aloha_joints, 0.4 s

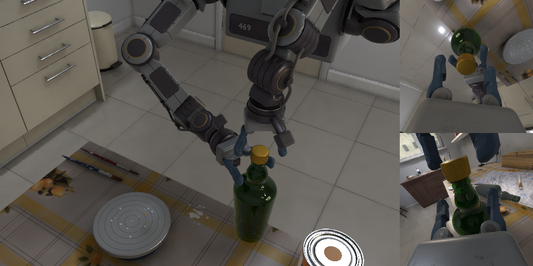R joints 57 24 74 95 -29 1 58, 387 102 205, 40 91 0, 91 -40 0, 72. L joints 148 -13 12 105 -5 -40 -129, 392 110 274, 0 0 -100, 51 -86 0, 72. Torso joints 566. Base. Camera 931 306 793, -65 -40 -65, -53 85 -1
[2.575, -0.219, 0.203, 1.832, -0.096, -0.706, -2.251, 1.00, 0.994, 0.412, 1.293, 1.658, -0.502, 0.020, 1.007, 1.00, 0.566, 0.000, 0.000, 0.000]

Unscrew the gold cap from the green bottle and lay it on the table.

[2.548, -0.202, 0.225, 1.833, -0.049, -0.683, -2.325, 1.00, 0.998, 0.357, 1.307, 1.601, -0.485, 0.028, 1.027, 1.00, 0.566, 0.000, 0.000, 0.000]
